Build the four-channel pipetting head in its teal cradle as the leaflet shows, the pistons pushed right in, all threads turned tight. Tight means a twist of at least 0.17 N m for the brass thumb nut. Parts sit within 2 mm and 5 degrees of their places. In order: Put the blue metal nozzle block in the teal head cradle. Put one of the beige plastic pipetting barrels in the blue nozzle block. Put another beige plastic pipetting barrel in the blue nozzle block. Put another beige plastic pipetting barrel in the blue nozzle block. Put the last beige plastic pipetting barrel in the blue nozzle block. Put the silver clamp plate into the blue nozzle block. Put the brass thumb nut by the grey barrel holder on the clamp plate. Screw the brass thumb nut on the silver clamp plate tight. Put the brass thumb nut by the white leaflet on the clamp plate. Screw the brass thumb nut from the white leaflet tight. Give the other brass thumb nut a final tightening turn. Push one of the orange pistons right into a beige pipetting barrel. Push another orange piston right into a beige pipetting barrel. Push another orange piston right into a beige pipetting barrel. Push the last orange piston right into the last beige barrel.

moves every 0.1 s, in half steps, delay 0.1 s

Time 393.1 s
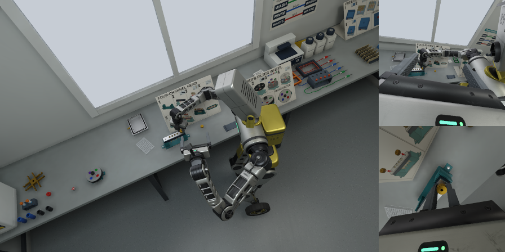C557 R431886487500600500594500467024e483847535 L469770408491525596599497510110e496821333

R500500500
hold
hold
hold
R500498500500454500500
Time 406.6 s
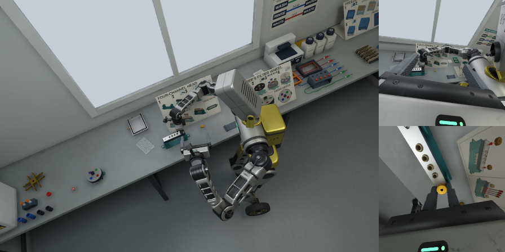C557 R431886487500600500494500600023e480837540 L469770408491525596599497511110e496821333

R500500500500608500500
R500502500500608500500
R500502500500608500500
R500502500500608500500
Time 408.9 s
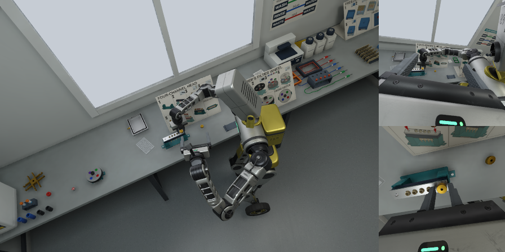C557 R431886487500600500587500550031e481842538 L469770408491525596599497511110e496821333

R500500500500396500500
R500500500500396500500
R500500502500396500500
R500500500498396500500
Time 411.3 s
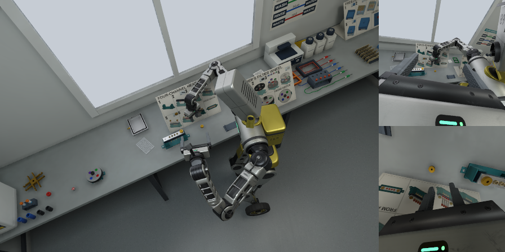C557 R457880506499600500436500423036e502818563 L469770408491525596599497510110e496821333

R532578506500466500500
R517566503500474500500
R506548501500482500500
R500526502
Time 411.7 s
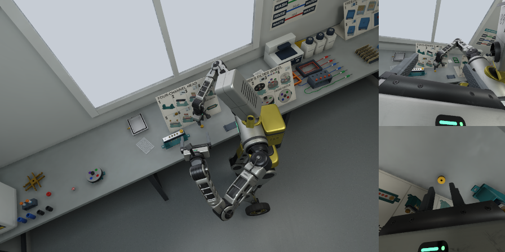C557 R466895508500600500457500410036e505819564 L469770408491525596599497510110e496821333

hold
R500500500500500500500
hold
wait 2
R500522500
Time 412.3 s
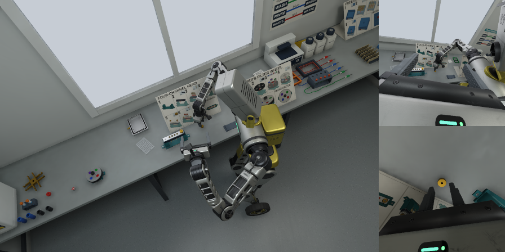C557 R466898508500600500460500408036e505820564 L469770408490525596599497511110e496821333

R500544500502500500500
R500546500
R500534500
R500520498
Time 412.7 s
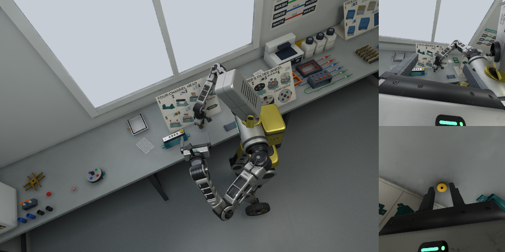C557 R466906508500600501460501408036e504824563 L469770408490525596599497511110e496821333

hold
hold
hold
R500498500500500500464
hold
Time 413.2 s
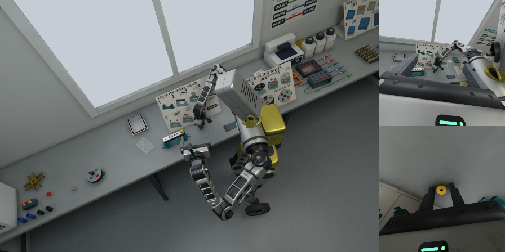C557 R466908508500600501460501408036e503825562 L469770408490525596599497511110e496821333

hold
hold
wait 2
R498466500500494500500
R494430499500488500500
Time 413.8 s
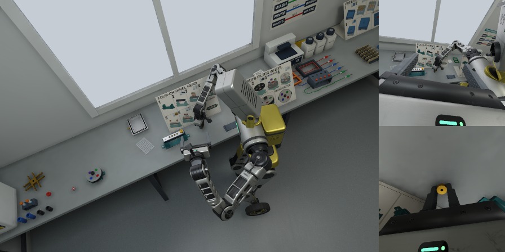C557 R466907508500600501461501408024e503825562 L469770408491525596599497511110e496821333

R484408491500482500500
R470404482500476500500
R452410475500474500500
R438422468500474500500
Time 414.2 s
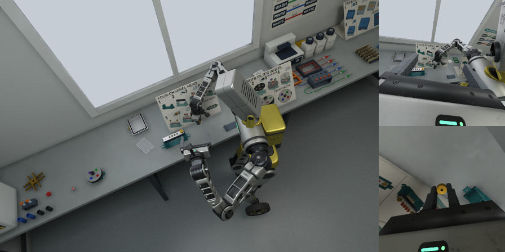C557 R461887505499600501475500403024e503820563 L469770408491525596599497511110e496821333

R424436460500472500500
R417448456500472500500e424512450
R413462453500474500500
R408472452500474500500
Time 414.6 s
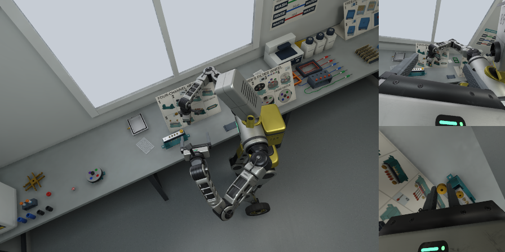C557 R444874497500600500495500400024e490823556 L469770408490525596599497511110e496821333

R406482450500472500500
R404490450500472502500
R404498450498474502500
R404504450498474502500
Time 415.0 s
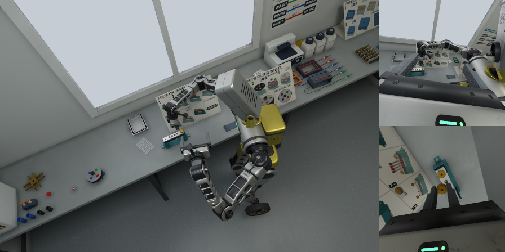C557 R427871487501600500513500401024e474824541 L469770408490525596599497511110e496821333

R408514452500474502500
R415522456500474502500
R439532470500480502500
R466536485500486502500
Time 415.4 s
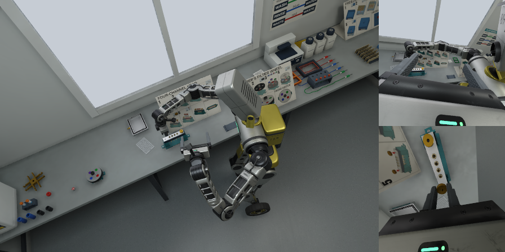C557 R406874476501600500534500406024e463823522 L469770408490525596599497511110e496821333

R485526497
hold
R500502500
hold
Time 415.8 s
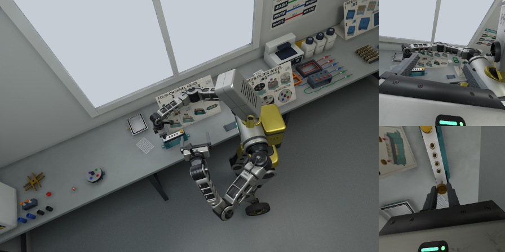C557 R403878475500600500538500408024e461824517 L469770408490525596599497511110e496821333

hold
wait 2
R498518500
R498536500
R498534500
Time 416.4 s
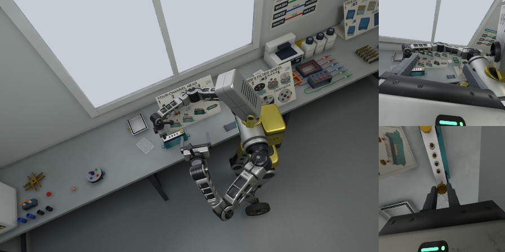C557 R403880475500600500538500408024e461825517 L469770408490525596599497511110e496821333

R498520500
R500514500
R500514500
R500508500498500502500
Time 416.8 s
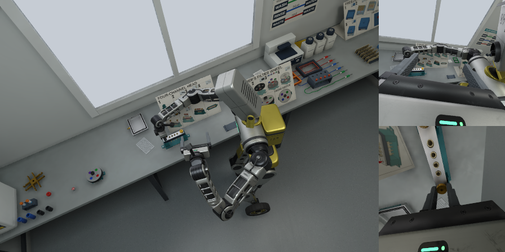C557 R402885475500600500538500408024e462827516 L469770408491525596599497511110e496821333

hold
R500506500500500500500
hold
hold
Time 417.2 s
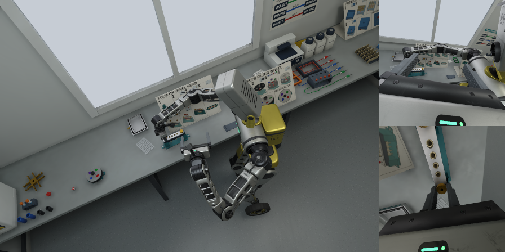C557 R402886475499600500538500408024e462827516 L469770408491525596599497510110e496821333

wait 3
R500504500500546500500
R500504500500592500500
R500504500500610500500
R500504500500610500500
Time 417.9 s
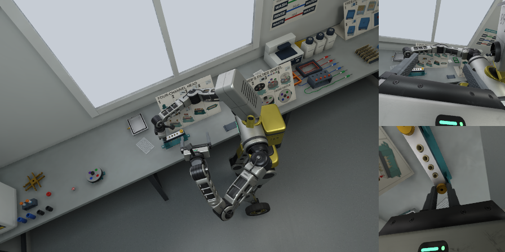C557 R402886475499600500507500400024e462828516 L469770408490525596599497511110e496821333

R500504500500612500500
R500504500500612500500
R500504500500612500500e500514492
R500504498500612500500
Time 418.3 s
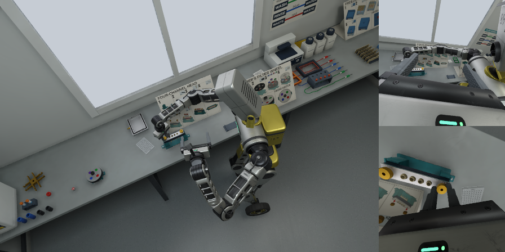C557 R403886475500600501432500426024e462829515 L469770408490525596599497511110e496821333

R500504498500612500500
R500504498500612500500
R500504498500612500500
R500504498500612500500
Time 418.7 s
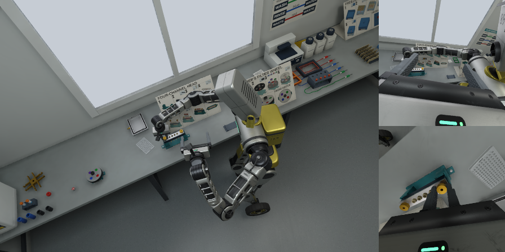C557 R403886475500600501400500499024e463831514 L469770408490525596599497511110e496821333

R498504498500612500500e504516491
R498504498500612500500
R498504498500614500500
R498504498500614500500
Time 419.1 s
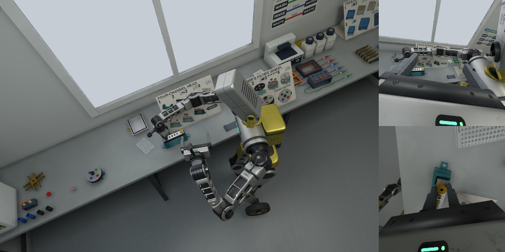C557 R403886475501600501431500573024e463834513 L469770408490525596599497511110e496821333

R498504498500612502500
R498504500500612502500
R498504500500612500500
R498504500500612500500e505518487
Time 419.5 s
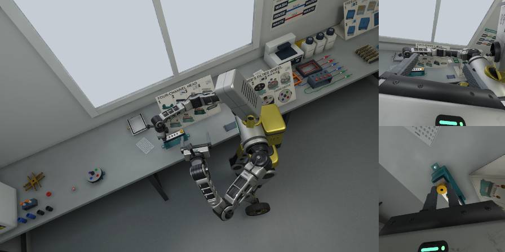C557 R403886475501600500506500600024e464836512 L469770408490525596599497511110e496821333

R498504500500612500500
R498504500500612500500
R498504500500612500500
R498504500500614500500
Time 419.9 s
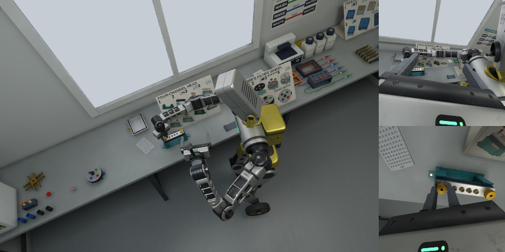C557 R403886475501600499577500564024e465839510 L469770408490525596599497510110e496821333

R498504500500614500500
R498504500502612500500e501504496
R498504500502612500500
R498504502500604500500
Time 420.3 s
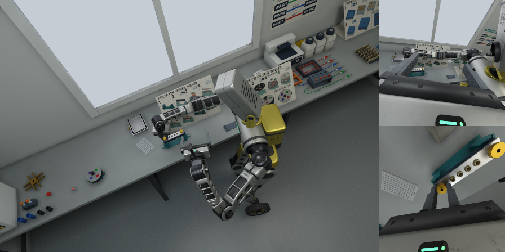C557 R403886475500600499600500496024e466841508 L469770408490525596599497511110e496821333

R498504502500566500500
R500504500500526500510
R500504500500506500507
hold
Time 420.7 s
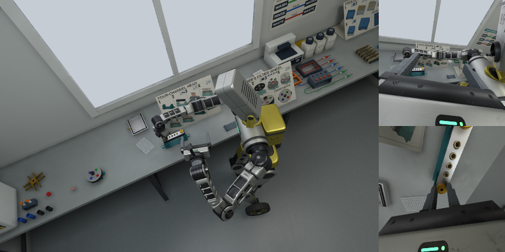C557 R403886475500600500581500441029e466842507 L469770408490525596599497511110e496821333

hold
hold
hold
R498498500500456500500
R500496500500412500500
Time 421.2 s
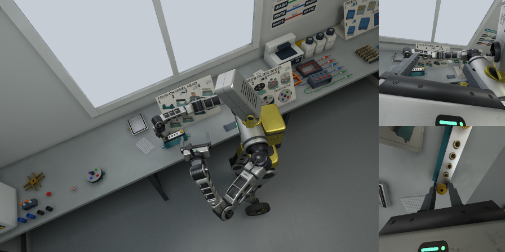C557 R403886475500600500580500441031e466842507 L469770408491525596599497511110e496821333

R500496502500394500500
R500498500500392500500
R500498500500392500500
R500498500500392500500
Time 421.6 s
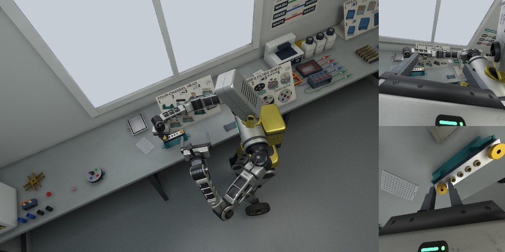C557 R402886475500600500600500508031e465839510 L469770408491525596599497511110e496821333

R500500500500392500500e499494504
R500500500498392500500
R502500500500392500500
R500498502500394500500
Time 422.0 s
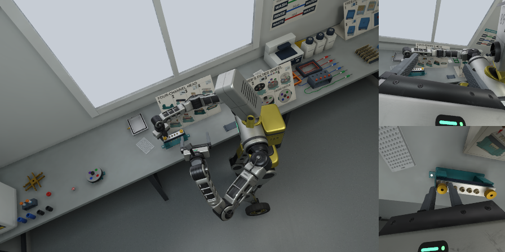C557 R403886475500600500564500577031e465837511 L469770408491525596599497511110e496821333

R500500500500392500500
R498500500500392500500
R500500500500392500500
R500498500500392500500
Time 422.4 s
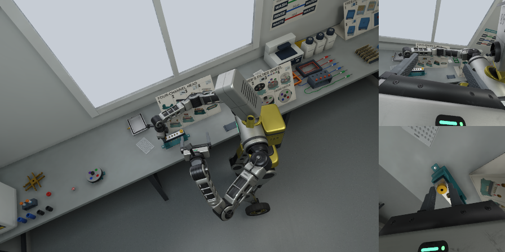C557 R402885475500600500489500599031e464834513 L469770408491525596599497511110e496821333

R500500500500392500500
R500500500498392500500
R500500500500392500500
R500498500500394500500
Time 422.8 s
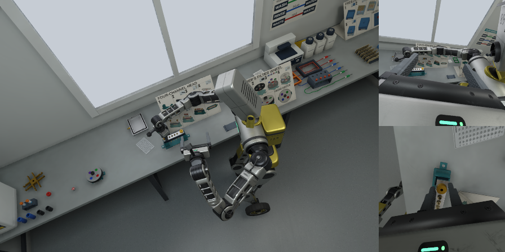C557 R402885475500600500421500561031e463832514 L469770408490525596599497511110e496821333

R500500500500394498500e500496500
R500500500500392500500
R500500498500392500500
R498498500500392500500
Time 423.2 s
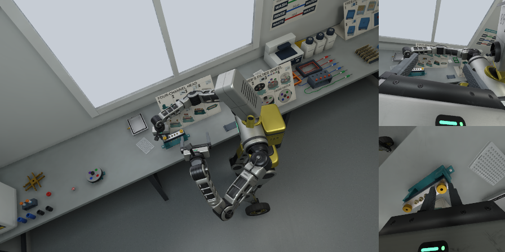C557 R403885475500600500401500487031e463830515 L469770408490525596599497511110e496821333

R500500500500392500500
R500500500500392500500
R500500500500392500500
R500502500500392500500
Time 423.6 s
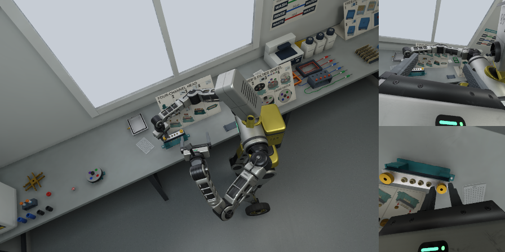C557 R402885475500600500441500420031e462828515 L469770408491525596599497511110e496821333

R500504500500392500500
R500504500500400500500
R500502500500436498500
hold
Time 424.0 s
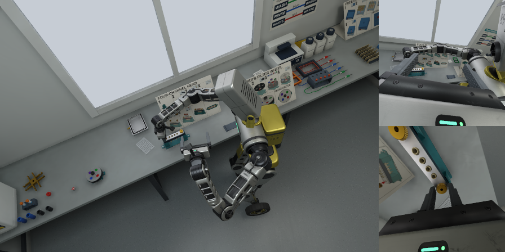C557 R402886475499600500514500401031e462826516 L469770408491525596599497511110e496821333

R500500500500496500500
hold
R500500502500500500469
R500500500
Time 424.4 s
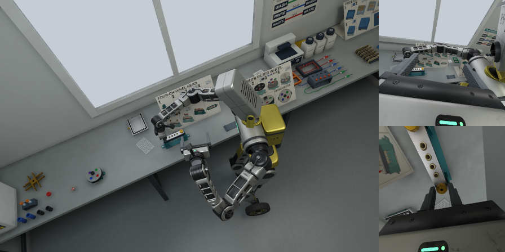C557 R402886475500600500525500403031e462826516 L469770408491525596599497511110e496821333

hold
hold
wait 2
R500500500500546500500
R500500500500590500500e504512497
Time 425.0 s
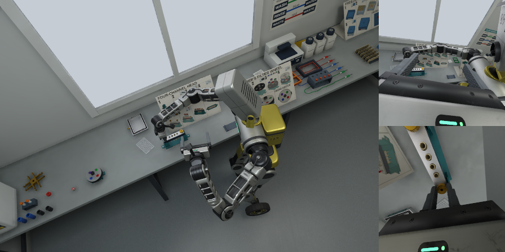C557 R402886475500600500522500402024e462826516 L469770408491525596599497511110e496821333

R500500500500606500500
R500500500500608500500
R500500500500608500500
R500500500500608500500
